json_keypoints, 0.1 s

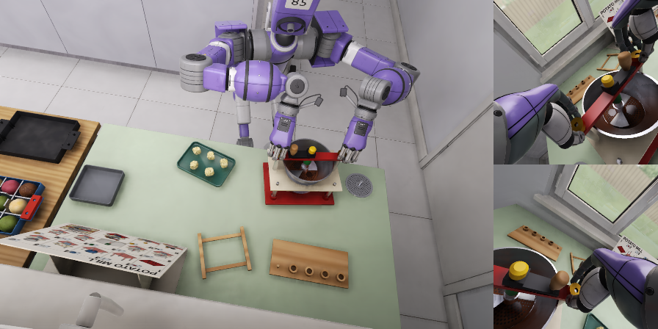R 535 -99 223, 0 0 -100, 88 -47 0, 21, tips 16 28 124, 21 64 125, 4 65 125, -12 60 122. L 569 104 222, 0 0 -100, -88 47 0, 22, tips 14 -28 124, 21 -65 125, 4 -64 125, -12 -60 122. Base. Camera 1048 -372 1034, -51 16 -85, 19 98 7
{"right": {"points": [535.5, -98.8, 343.0, 517.3, -89.7, 222.9, 553.5, -108.9, 223.0], "thumb": [16.4, 28.3, 124.1], "index": [21.2, 63.6, 125.2], "middle": [3.6, 64.9, 125.4], "ring": [-12.5, 60.5, 122.0]}, "left": {"points": [569.1, 104.8, 342.3, 550.4, 114.2, 222.4, 587.1, 94.7, 222.3], "thumb": [13.7, -27.7, 124.1], "index": [21.2, -64.8, 125.4], "middle": [4.2, -63.8, 124.6], "ring": [-12.4, -59.8, 121.8]}, "base": [0.0, 0.0, 0.000]}

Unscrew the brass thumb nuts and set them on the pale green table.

{"right": {"points": [534.8, -100.8, 343.0, 522.0, -99.9, 223.0, 547.1, -100.7, 223.0], "thumb": [16.4, 50.3, 117.1], "index": [20.2, 52.6, 121.2], "middle": [4.6, 56.9, 122.4], "ring": [-12.5, 60.0, 122.0]}, "left": {"points": [570.1, 104.1, 342.3, 557.0, 104.1, 222.4, 582.8, 103.1, 222.3], "thumb": [18.0, -50.4, 116.5], "index": [20.3, -51.5, 121.5], "middle": [4.5, -59.5, 123.6], "ring": [-12.4, -60.1, 121.8]}, "base": [-0.1, 0.0, 0.000]}
